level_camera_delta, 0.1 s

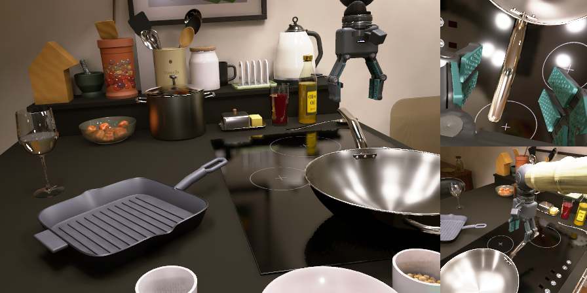R 299 175 918, -1 100 -7, -100 -1 -2, 80. Camera 372, -2 29 96, 100 6 0

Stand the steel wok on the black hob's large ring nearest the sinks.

R500477500502500500500
